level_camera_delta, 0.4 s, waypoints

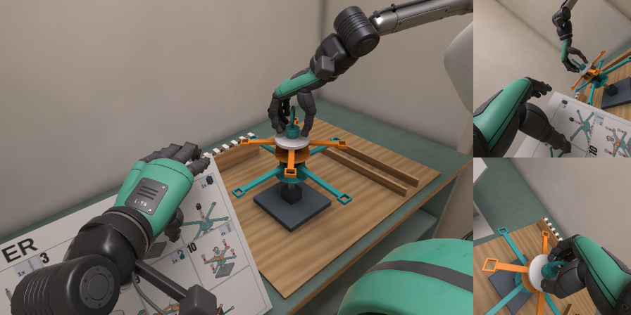R 88 333 565, 2 100 0, -86 1 51, 38, tips 14 20 125, 22 73 125, 3 73 125, -12 73 122, -28 75 109. L -99 298 334, 1 74 67, -38 62 -68, 96, tips 15 12 123, 21 -106 124, 4 -106 125, -13 -107 122, -28 -104 102. Base. Camera 565, -5 57 82, 100 9 0

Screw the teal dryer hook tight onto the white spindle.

R500499500499404501501t500500500i500500500m500500500r500500500l500500500 L500500500 B500500500
